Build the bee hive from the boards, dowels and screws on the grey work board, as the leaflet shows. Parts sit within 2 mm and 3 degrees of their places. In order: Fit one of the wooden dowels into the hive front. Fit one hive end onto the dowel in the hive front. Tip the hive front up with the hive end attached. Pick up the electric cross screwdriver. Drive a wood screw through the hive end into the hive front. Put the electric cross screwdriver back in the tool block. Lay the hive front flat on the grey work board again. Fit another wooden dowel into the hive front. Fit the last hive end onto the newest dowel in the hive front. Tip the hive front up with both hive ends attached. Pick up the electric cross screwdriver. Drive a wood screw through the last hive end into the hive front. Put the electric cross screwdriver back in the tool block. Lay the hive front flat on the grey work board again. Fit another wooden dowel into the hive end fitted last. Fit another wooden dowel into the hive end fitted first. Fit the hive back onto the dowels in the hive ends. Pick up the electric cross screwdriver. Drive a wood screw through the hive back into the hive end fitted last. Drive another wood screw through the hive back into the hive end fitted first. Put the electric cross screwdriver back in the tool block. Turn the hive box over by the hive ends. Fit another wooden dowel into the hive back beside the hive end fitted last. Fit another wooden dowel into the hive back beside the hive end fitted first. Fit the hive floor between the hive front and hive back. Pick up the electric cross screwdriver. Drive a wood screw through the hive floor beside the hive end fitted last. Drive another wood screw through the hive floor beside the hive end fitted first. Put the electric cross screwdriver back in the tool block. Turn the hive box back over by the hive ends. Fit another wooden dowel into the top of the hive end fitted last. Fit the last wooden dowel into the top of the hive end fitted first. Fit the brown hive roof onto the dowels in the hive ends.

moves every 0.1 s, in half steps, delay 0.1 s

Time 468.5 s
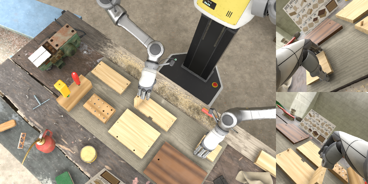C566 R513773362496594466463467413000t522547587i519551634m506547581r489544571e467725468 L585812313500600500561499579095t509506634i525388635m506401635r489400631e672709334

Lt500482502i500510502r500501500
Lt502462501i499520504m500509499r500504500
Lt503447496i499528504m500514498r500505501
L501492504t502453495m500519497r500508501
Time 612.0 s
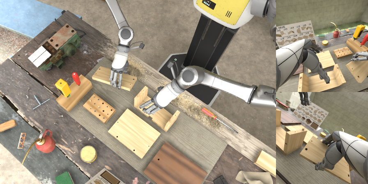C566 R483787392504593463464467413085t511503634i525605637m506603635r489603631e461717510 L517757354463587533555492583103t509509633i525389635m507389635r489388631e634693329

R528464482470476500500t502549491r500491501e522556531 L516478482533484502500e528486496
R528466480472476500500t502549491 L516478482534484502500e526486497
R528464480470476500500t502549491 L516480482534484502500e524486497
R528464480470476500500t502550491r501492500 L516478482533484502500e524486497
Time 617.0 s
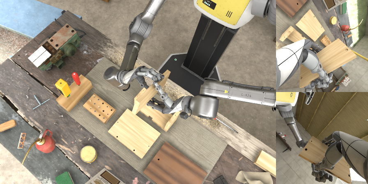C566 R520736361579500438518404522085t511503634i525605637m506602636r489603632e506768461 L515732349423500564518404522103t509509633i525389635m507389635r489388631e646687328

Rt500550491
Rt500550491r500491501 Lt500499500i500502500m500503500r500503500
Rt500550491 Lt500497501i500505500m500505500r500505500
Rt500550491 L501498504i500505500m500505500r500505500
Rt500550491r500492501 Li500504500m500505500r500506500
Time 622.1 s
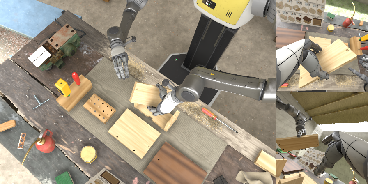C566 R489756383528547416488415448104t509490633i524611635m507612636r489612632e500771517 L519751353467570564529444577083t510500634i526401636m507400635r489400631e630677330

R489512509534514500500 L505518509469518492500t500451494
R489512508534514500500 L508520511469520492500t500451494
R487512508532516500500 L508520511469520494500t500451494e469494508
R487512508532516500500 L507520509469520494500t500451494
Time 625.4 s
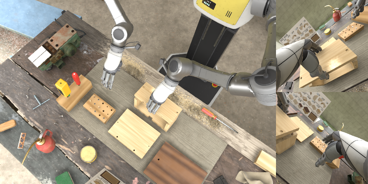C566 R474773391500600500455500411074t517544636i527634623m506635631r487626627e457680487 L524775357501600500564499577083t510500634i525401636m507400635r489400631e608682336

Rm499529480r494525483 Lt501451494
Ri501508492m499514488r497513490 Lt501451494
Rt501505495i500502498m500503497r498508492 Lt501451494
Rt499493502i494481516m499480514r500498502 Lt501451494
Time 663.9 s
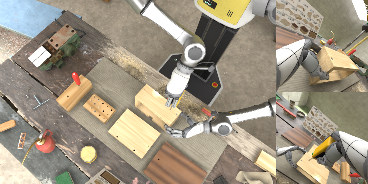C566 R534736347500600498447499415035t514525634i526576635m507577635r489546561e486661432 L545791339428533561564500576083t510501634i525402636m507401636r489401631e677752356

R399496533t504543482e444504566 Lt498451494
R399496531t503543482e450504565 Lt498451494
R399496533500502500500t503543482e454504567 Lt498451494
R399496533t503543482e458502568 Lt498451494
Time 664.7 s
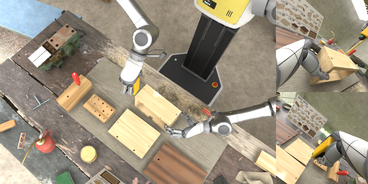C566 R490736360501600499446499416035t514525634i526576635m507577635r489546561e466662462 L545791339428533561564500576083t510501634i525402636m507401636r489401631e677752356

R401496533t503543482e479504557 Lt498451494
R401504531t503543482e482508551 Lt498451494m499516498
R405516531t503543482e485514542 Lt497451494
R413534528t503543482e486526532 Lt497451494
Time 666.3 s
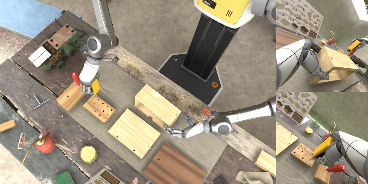C566 R449767372500600498446498416035t514525634i526576635m507577635r489546561e458682478 L545791339428533561564500577083t510501634i526402636m507401636r489401631e677752356

Rt502543482 Lt497451494
Rt502543482 Lt497451494
R504494499t501543482 Lt497451494
Rt501543482 Lt497451494
Rt501543482 Lt497451494
Rt501543482 Lt497451494
R503496504t501543482 Lt497451494
R503498504500498500500t501543482 Lt497451494
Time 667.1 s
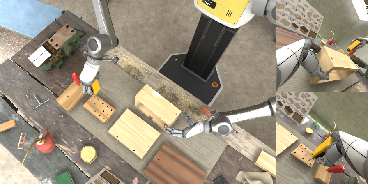C566 R449767372500600498446498416035t514525634i526576635m507577635r489546561e458682478 L545791339428533561564500577083t510501634i526402636m507401636r489401631e677752356

R504504501t501543482 Lt497451494
R504508499t501543482 Lt497451494
R504508499t501543482 Lt497451494
R502504502t501543482 Lt497451494
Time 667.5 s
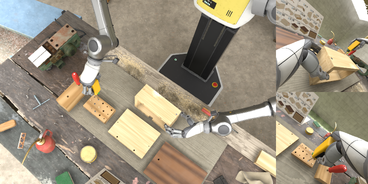C566 R450769372500600498447499415035t514525634i526576635m507577635r489546561e458683477 L545791339428533561564500577083t510501634i526402636m507401636r489401631e677752356

R502502502t501543482 Lt497451494
R502500502t501543482 Lt497451494
R502500502t500543482 Lt497451494
R501502504t500543482 Lt497451494
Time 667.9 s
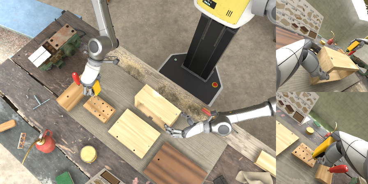C566 R450770372500600498447498415035t514525634i526576635m507576635r489546561e458684477 L545791339428533561564500577083t510501634i526402636m507401636r489401631e677752356

R501504504t500543482 Lt497451494
Rt500543482 Lt497451494
R500506502t500543482 Lt497451494
Rt500543482 Lt497451494
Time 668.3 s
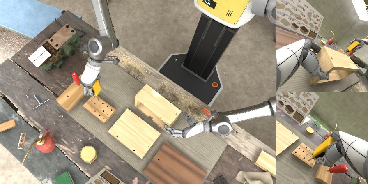C566 R450770372500600498447498415035t514525634i526576635m507576635r489546561e458684477 L545791339428533561564500577083t510501634i526402636m507401636r489401631e677752356

Rt500543482 Lt497451494
Rt500543482 Lt497451494
Rt500543482i497476492 Lt497451494
Rt500543482 Lt497451494
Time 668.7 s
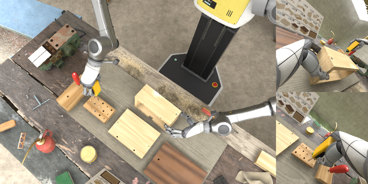C566 R450770371500600498447498415035t514525634i526576635m507577635r489546561e458685477 L545791339428533561564500577083t510501634i526402636m507401636r489401631e677752356

R501500504t500543482 Lt497451494
R501496504t500543482 Lt497451494m500515498
R501490504t500543482 Lt497451494
R502482502t499543482 Lt497451494
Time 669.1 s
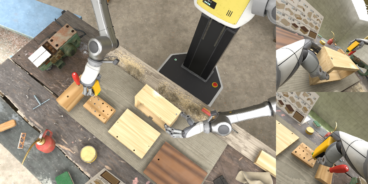C566 R449770372500600498447499415035t514525634i527576635m507577635r489546561e458684477 L545791339428533561564500577083t510501634i526402636m507401636r489401631e677752356

R502470502t499543482 Lt497451494
R502456502t499543482e503468496 Lt497451494
R504442501t499543482 Lt497451494
R512434502t499543482 Lt497451494
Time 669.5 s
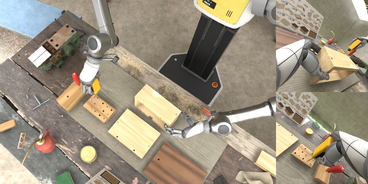C566 R450762372500600498446498416035t514525634i527576635m507577635r489546561e459678478 L545791339428533561564500577083t510501634i526402636m507401636r489401631e677752356

R543436504t499543482 Lt497451494
R573444506t499543482 Lt497451494
R592450508t499543482e507468491 Lt497451494
R598452509t499543482 Lt497451494
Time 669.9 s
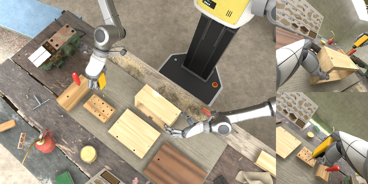C566 R460751372500600498446498416035t514525634i527576635m507577635r489546561e459673480 L545791339428533561564500577083t510501634i526402636m507401636r489401631e677752356

R600454509t499543482 Lt497451494
R600456509t499543482 Lt497451494
R600454507t499543482 Lt497451494
R602454507t499543482e515468464 Lt497451494
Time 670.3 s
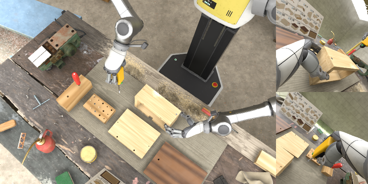C566 R481742374500600498446498416035t514525634i527576635m507577635r489546561e461667477 L545791339428533561564500577083t510501634i526402636m507401636r489401631e677752356

R602454507502498500500t499543482e519464459 Lt497451494
R598458509t499543482e521468457 Lt497451494
R586474509t499543482e519480457 Lt497451494
R568492507t499543482e517492457 Lt497451494
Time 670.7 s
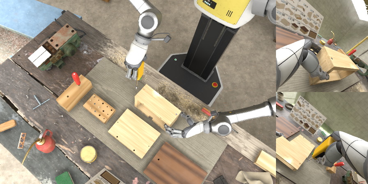C566 R502733375499600498447498415035t514525634i527576635m507577635r489546561e464660470 L545791339428533561564500577083t510501634i526402636m507401636r489401631e677752356

R539504503t499543482e510500470 Lt497451494i498528498
R514508502t498543482 Lt497451494
R503506504t498543482 Lt497451494
Rt498543482 Lt497451494
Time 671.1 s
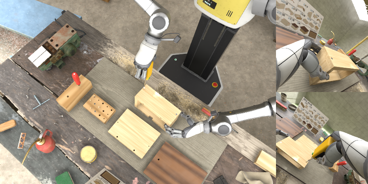C566 R509735376500600498447498415035t514525634i527576635m507577635r489546561e466660464 L545791339428533561564500577083t510501634i526402636m507401636r489401631e677752356

Rt498543482 Lt497451494
Rt498543482 Lt497451494
Rt498543482 Lt497451494
Rt498543482 Lt497451494
Rt498543482 Lt497451494
R499496504t498543482 Lt497451494
Rt498543482 Lt497451494
Rt498543482 Lt497451494
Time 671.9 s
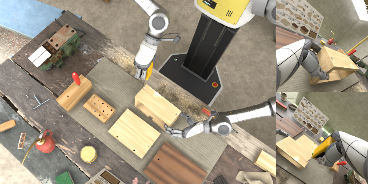C566 R509735376500600499447499415035t514525634i527576635m507577635r489546561e466660464 L545791339428533561564500577083t510501634i526402636m507401636r489401631e677752356

Rt498543482 Lt497451494
Rt498543482 Lt497451494
Rt498543482 Lt497451494
R504496503500502500500t498543482 Lt497451494
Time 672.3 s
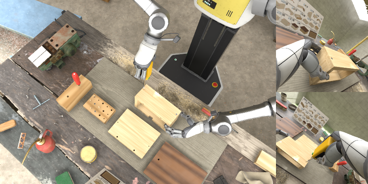C566 R509735376500600499447499415035t514525634i527576635m507577635r489546561e466660464 L545791339428533561564500577083t510501634i526402636m507401636r489401631e677752356

Rt498543482 Lt497451494
Rt498543482 Lt497451494
Rt497543482 Lt497451494
Rt497543482 Lt497451494
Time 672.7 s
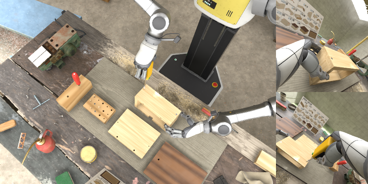C566 R509735376500600499446499416035t514525634i527576635m507577635r489546561e466660464 L545791339428533561564500577083t510501634i526402636m507401636r489401631e677752356

Rt497543482 Lt497451494
Rt497543482 Lt497451494
Rt497543482 Lt497451494
Rt497543482 Lt497451494
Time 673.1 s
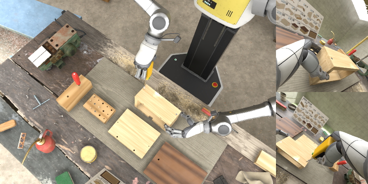C566 R509735376500600499446499416035t514525634i527576635m507577635r489546561e466660464 L545791339428533561564500577083t510501634i526402636m507401636r489401631e677752356

Rt497543482 Lt497451494
Rt497543482 Lt497451494
Rt497543482 Lt497451494
R503500504t497543482 Lt497451494
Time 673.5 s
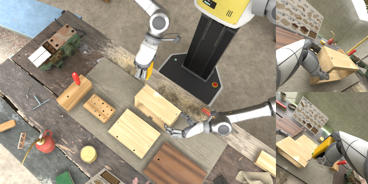C566 R509735376500600499446499416035t514525634i527576635m507577635r489546561e466660464 L545791339428533561564500577083t510501634i526402636m507401636r489401631e677752356

R503502504t497543482 Lt497451494
R501504504t497543482 Lt497451494
R501506504t497543482 Lt497451494
R501508504t497543482 Lt497451494
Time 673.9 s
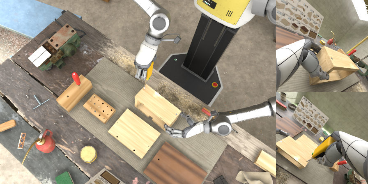C566 R510736376500600499446499416035t514525634i527576635m507577635r489546561e466661464 L545791339428533561564500577083t510501634i526402636m507401636r489401631e677752356

R501508504t497543482 Lt497451494
R500508502t497543482 Lt497451494
R502512502t497543482 Lt497451494
R503516504t496543482 Lt497451494
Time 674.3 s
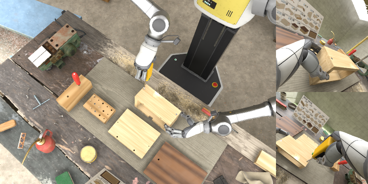C566 R509738376500600499446499416035t514525634i527576635m507577635r489546561e466662463 L545791339428533561564500577083t510501634i526402636m507401636r489401631e677752356

R501516504t496543482 Lt497451494
R501508504t496543482 Lt497451494
Rt496543482 Lt497451494
Rt496543482 Lt497451494
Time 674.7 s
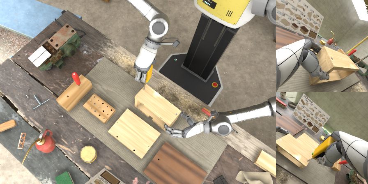C566 R510742376500600499446499416035t514525634i527576635m507577635r489546561e465665462 L545791339428533561564500577083t510501634i526402636m507401636r489401631e677752356

Rt496543482 Lt497451494
Rt496543482 Lt497451494
R500502502t496543482 Lt497451494
R500508502t496543482 Lt497451494
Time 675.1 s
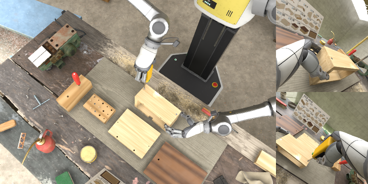C566 R510742376500600499446499416035t514525634i527576635m507577635r489546561e465665462 L545791339428533561564500577083t510501634i526402636m507401636r489401631e677752356

R500514502t496543482 Lt497451494
R501518504t496543482 Lt497451494
R501522504502500500500t496543482 Lt497451494
R499526504t505544482 Lt497451494
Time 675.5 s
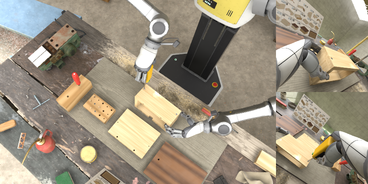C566 R510742376499600498447498415035t514524633i527575635m507576635r489546560e465666462 L545791339427533561564500577083t510501634i526402636m507401635r489401631e676752356

R499526504t505544482 Lt497451494
R499528504t505544482 Lt497451494
Rt505544482 Lt497451494
Rt505544482 Lt497451494
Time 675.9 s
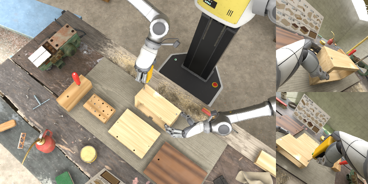C566 R510743376499600498447498415035t514524633i527575635m507576635r489546560e465666462 L545791339427533561564500577083t510501634i526402636m507401635r489401631e676752356

Rt505544482 Lt497451494
Rt505544482 Lt497451494
Rt505544482 Lt497451494
R499526506t505544482 Lt497451494
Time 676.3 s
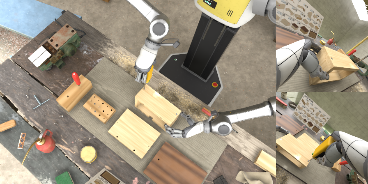C566 R510743376499600499447498415035t514524633i527575635m507576635r489546560e465667462 L545791339427533561564500577083t510501634i526402636m507401635r489401631e676752356

R499526506t505544482 Lt497451494
R499528506t505544482 Lt497451494
Rt505544482 Lt497451494
R497526508t505544482 Lt497451494
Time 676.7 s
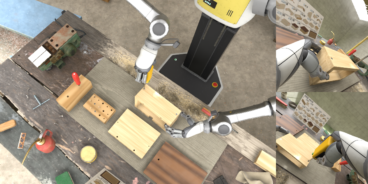C566 R510743376499600499447498415035t514524633i527575635m507576635r489546560e465667462 L545791339427533561564500577083t510501634i526402636m507401635r489401631e676752356

R497526508t505544482 Lt497451494
R499528508t505544482 Lt497451494
R499528506t505544482 Lt497451494
R499528506t505544482 Lt497451494
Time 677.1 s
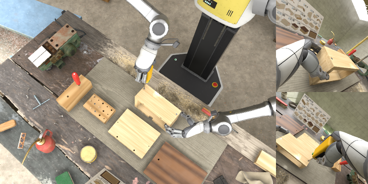C566 R510744376499600498447498415035t514524633i527575635m507576635r489546560e465668462 L545791339427533561564500577083t510501634i526402636m507401635r489401631e676752356

Rt505544482 Lt497451494
Rt505544482 Lt497451494
Rt505544482 Lt497451494
Rt505544482 Lt497451494
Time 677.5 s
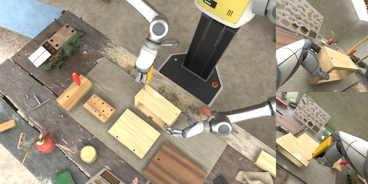C566 R510744376499600498447498415035t514524633i527575635m507576635r489546560e465668462 L545791339427533561564500577083t510501634i526402636m507401635r489401631e676752356

Rt505544482 Lt497451494
R499526506t505544482 Lt497451494
R499528506t505544482 Lt497451494
Rt505544482 Lt497451494
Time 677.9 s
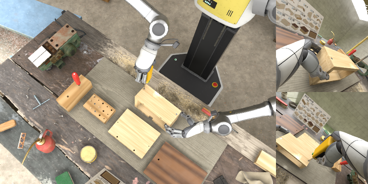C566 R510744376499600498447498415035t514524633i527575635m507576635r489546560e465668462 L545791339427533561564500577083t510501634i526402636m507401635r489401631e676752356

R499528508t505544482 Lt497451494
Rt505544482 Lt497451494
R497528506t505544482 Lt497451494
R497528506t505544482 Lt497451494
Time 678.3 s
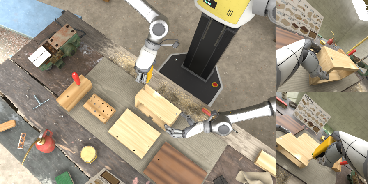C566 R510745376499600498448498415035t514524633i527575635m507576635r489546560e465668462 L545791339427533561564500577083t510501634i526402636m507401635r489401631e676752356

R499528508t505544482 Lt497451494
R499530508t505544482 Lt497451494
Rt505544482 Lt497451494
Rt505544482 Lt497451494
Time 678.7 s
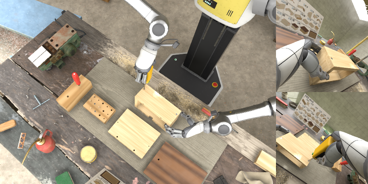C566 R510745376499600498448498415035t514524633i527575635m507576635r489546560e465669462 L545791339427533561564500577083t510501634i526402636m507401635r489401631e676752356

Rt505544482 Lt497451494
Rt505544482 Lt497451494
Rt505544482 Lt497451494
Rt505544482 Lt497451494
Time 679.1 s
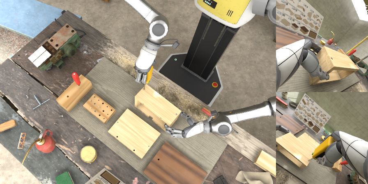C566 R510746376499600498448498415035t514525633i527575635m508576635r489546560e465669462 L545791339427533561564500577083t510501634i526402636m507401635r489401631e676752356

R499528506t505544482 Lt497451494
R499528506t505544482 Lt497451494
R499530508t505544482 Lt497451494
Rt505544482 Lt497451494m500516499
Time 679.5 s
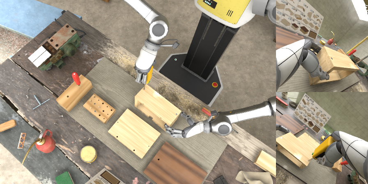C566 R510746376499600498448498415035t514525633i528575635m508577635r489546560e464669462 L545791339427533561564500577083t510501634i526402636m507401635r489401631e676752356

Rt505544482 Lt497451494
Rt505544482 Lt497451494
R497530506t505544482 Lt497451494
Rt505544482 Lt497451494
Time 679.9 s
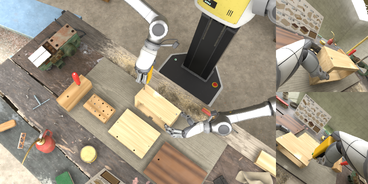C566 R510746376499600498449497414035t514525633i528575635m508577635r489546560e464669462 L545791339427533561564500577083t510501634i526402636m507401636r489401631e676752356

Rt505544482 Lt497451494
Rt505544482 Lt497451494
Rt505544482 Lt497451494
Rt505544482 Lt497451494
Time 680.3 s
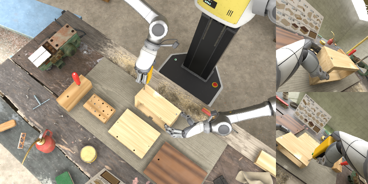C566 R510746376499600498449498414035t514525633i528575635m508577635r489546560e464669462 L545791339427533561564500577083t510501634i526402636m507401636r489401631e676752356

R497526508t505544482 Lt497451494
R497512508t505544482 Lt497451494
R499496506t505544483 Lt497451494
R499480506t505544482 Lt497451494
